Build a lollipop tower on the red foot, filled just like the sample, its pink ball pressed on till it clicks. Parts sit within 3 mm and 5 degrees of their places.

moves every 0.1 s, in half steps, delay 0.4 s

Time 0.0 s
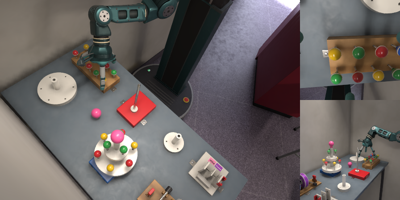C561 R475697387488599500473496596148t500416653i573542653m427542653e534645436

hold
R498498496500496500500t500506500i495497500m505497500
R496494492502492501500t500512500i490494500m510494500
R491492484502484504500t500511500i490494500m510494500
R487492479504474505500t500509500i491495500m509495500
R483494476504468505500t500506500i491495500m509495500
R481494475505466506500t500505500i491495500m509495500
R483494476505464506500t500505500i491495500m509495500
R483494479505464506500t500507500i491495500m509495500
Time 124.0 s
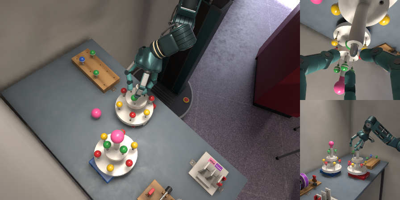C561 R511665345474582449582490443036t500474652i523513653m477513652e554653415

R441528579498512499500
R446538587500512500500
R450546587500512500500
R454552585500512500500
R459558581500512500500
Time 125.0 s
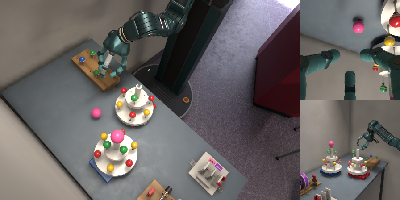C561 R482678374466583455566486426037t500474652i523513653m477513652e550659435

R483556539500506500500
R486544520
R489534502
R490530493
R492526490
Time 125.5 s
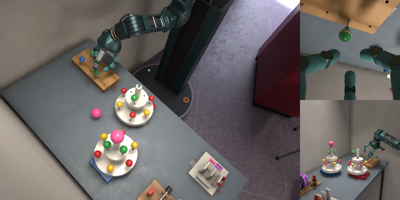C561 R474697392464583457559485421037t500474652i523513653m477513652e555661445

R494522491
R496514495
hold
hold
hold
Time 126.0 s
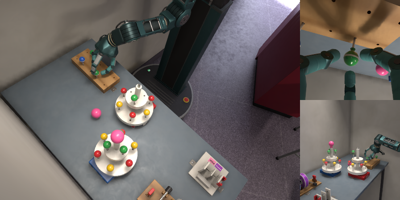C561 R472706392463583458559486420037t500474652i523513653m477513652e554661444

Rt500504500i495497500m504498500
hold
Rt500504501i495497500m504498500
Rt500504501i495497500m504497500
Rt500505500i495497500m504498500
Rt500506500i495497500m504497500
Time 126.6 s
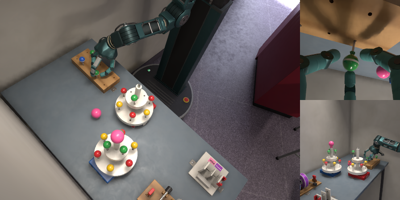C561 R471707391463583458559486420032t500476652i521512653m478512652e554661444

Rt500502499i497498498m502499499
Rt500505498i493496496m507496497
Rt500508495i489493493m511494494
Rt500509495i487493493m512493493
R500490500t500509496m512493494
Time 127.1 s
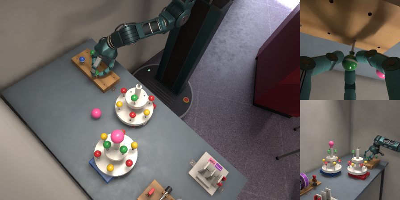C561 R471707392463583458559486420023t500481654i517510654m482510653e554661444

R500474500
R500458500m511494495
R501450498
R507446490500496500500
R515446474500490500500
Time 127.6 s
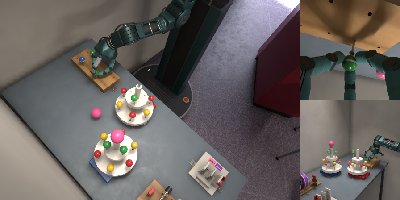C561 R471706391463583458559486420021t500481652i516509652m483510652e554661444

R530444460500486500500
R544440446500482500500
R558440440500482500500
R566444439500488500500
R572448440498490499500
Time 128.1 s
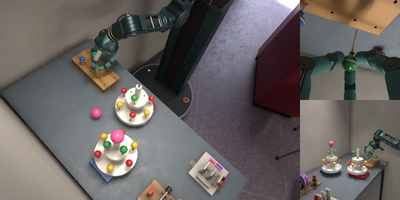C561 R474692388465583456562486423021t500481652i516509652m483510652e552660441

R577452441499490497500
R576456445501490498500
R574462451500488500500
R563470461498488499500
R546480471498492499500
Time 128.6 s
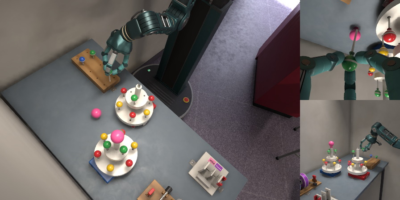C561 R491677372471583452572486432021t500481652i516509652m483510652e553659434

R530494481500494500500
R514512490
R504518498
hold
hold
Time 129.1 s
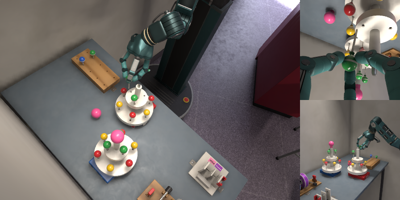C561 R508668361475583450577486438021t500481652i516509652m483510652e555658428

R500502500
hold
R500502500
R499504502501500503500
R501506503501500506500
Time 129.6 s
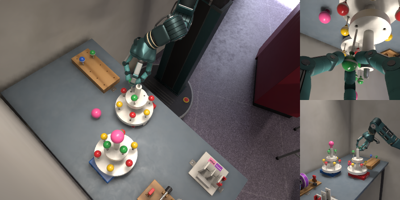C561 R509671360475583450578486439021t500481652i516509652m483510652e556658430

R502506501
R502504501
R500504500499500502500
R500504500
R500504500
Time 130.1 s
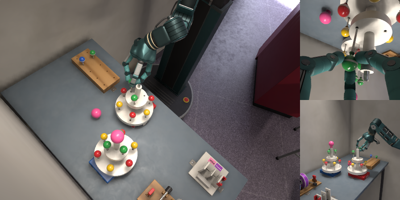C561 R509672361474582450578488439021t500481652i516509652m483510652e557659431

hold
R500502500
R500506500
R500514500
R500516500i488494494
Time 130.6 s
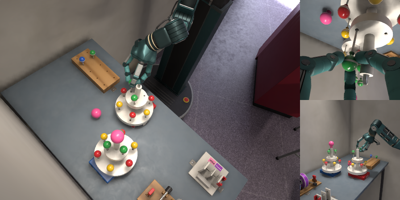C561 R509673361473582450578488439021t500481652i516509652m483510652e557659432

R500514500
R500510500
hold
hold
hold
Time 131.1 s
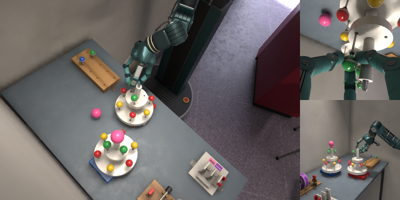C561 R509676361473582450578488439021t500481652i516509652m483510652e558659433

Rt500504498i494497497m506497497
Rt500499500i499500500m501500500
Ri501500500m499500500
Rt500499500i501501500m499501500
Rt500498500i502501500m498501500
Rt500497500i502501500m498501500
Rt500495500i506503500m495503500
Rm497502500
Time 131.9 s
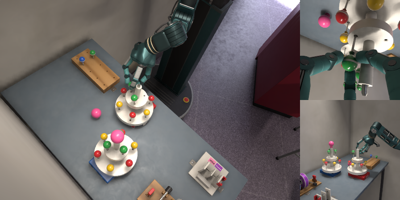C561 R509677361473582450578488439025t500479653i517510653m481511653e558659433

Rt500497500
hold
R501490503
R503476507
R504468512
R501468516
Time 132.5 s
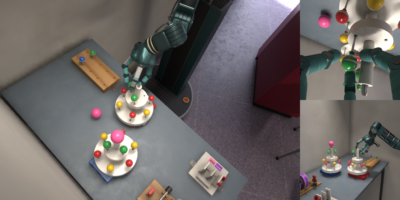C561 R509677361473582450578488439036t500474653i523513653m477513653e558659433

R493482524501502503500
R478502539501506506500
R467520555502508508500
R457532570502510508500
R450538580502512511500
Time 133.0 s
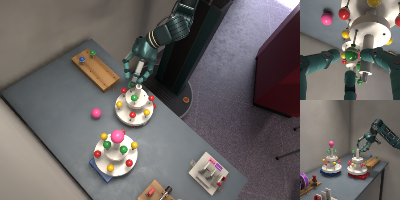C561 R510670363472582449578488439037t500473653i523513653m477513653e557659433

R448544580504514512500
R449548579504516515500
R448552576506516516500
R446552575507516515500
R445548574508516513500
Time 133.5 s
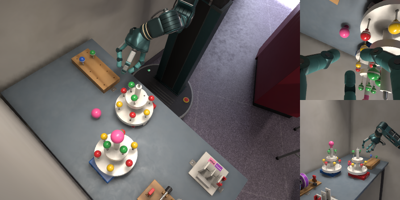C561 R499677381462580454573496432037t500473653i523513653m477513653e562662448

R442544574508516510500
R441542576508518510500
R442538571508518510500
R447534563507516507500
R455528549505512506500
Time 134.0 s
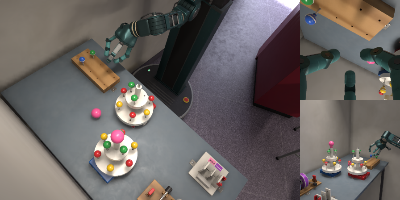C561 R483691402446577465562508422037t500473653i523513653m477513653e568662457

R466526528504508505500
R478526511
R483526500
R485524497
R486524495
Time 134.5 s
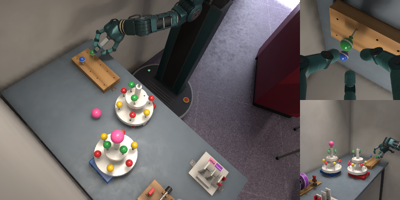C561 R469700419437574477551516416037t500473653i523513653m477513653e568662455

R491518496
hold
hold
hold
Rt500505500i495497500m505497500
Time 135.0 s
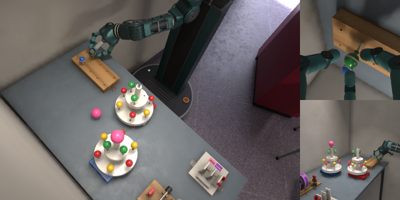C561 R465707419437574478550517415037t500473653i523513653m477513653e565662453

hold
Rt500505500i495497500m505497500
Rt500505500i494497500m505497500
Rt500505500i494497500m505497500
Rt500505500i499499499m501500499
Rt500503498i495497497m505497497
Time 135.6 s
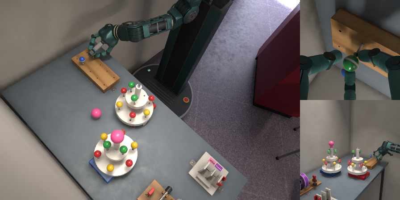C561 R464708419437574478550517415027t500478653i519511653m482511653e565662453

Rt500506497i490494495m510494495
Rt500508495i486492493m513492493
hold
R500490500m512493494
R500474500t500508497
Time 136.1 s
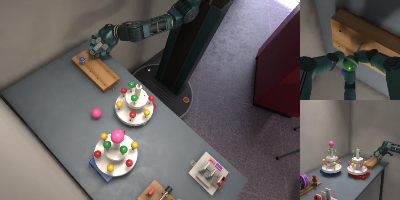C561 R464708419437574478550517415022t500481653i517510653m483510653e565662453

R500460500
R501452498
R508454491
R522462479
R538468463500498500500
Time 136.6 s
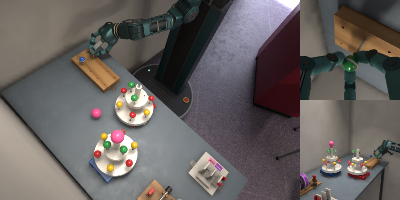C561 R464703419437574478550517415021t500482652i517510653m484509652e565662453

R556470446500496500500
R567468437500494500500
R570466434500492500500
R571464432500490500500
R573462431501490498500
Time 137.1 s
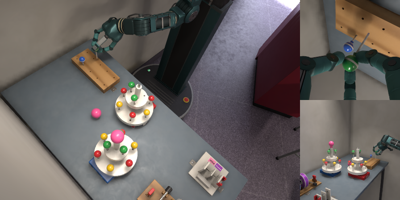C561 R473692411437574477551517416021t500482652i517510653m484509652e566662454

R572460433499488497500
R571458435498484499500
R573458436500480500500
R572454438500478500500
R570454436498476499500
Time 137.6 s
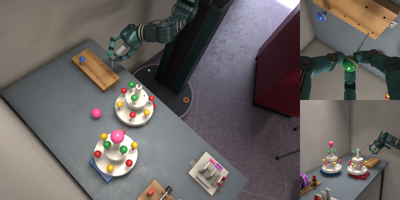C561 R492682393439574472558518420021t500482652i517510653m484509652e564662452

R568456433498476499500
R564466427500478500500
R556478422501482498500
R544490426501488498500
R529502440
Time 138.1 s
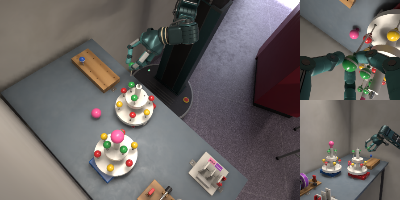C561 R512670375446574460573517433021t500482652i517510653m484509652e563661444

R517514461
R505522482
R501520496
hold
R500504500
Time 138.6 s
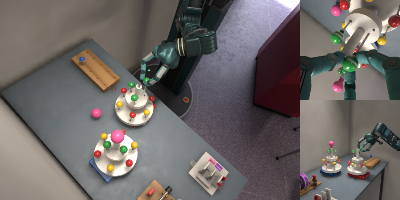C561 R523669358450575456578518440021t500482652i517510653m484509652e565659431

hold
hold
R500502500499500502500
R500506500
R500506500
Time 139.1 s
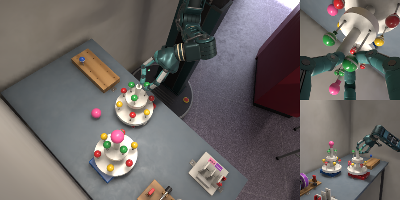C561 R523671357450574456578517440021t500482652i517510653m484509652e565659432

R500504500
R500504500
R500504500
R500504500
hold
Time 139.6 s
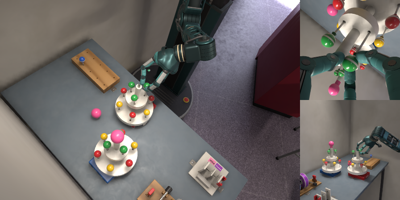C561 R523672357449574456578518440021t500482652i517510653m484509652e565659433

R499504502
R499504502502500501500
R500510500
R501514498
R500516500
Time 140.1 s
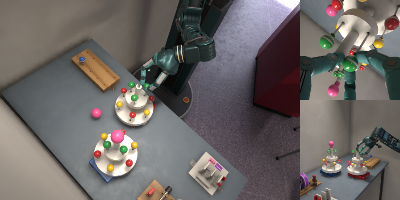C561 R523674357449574455578518440021t500482652i517510653m484509652e565660433

R500512500
R499506502i487494494m512494495
hold
R500500500
hold
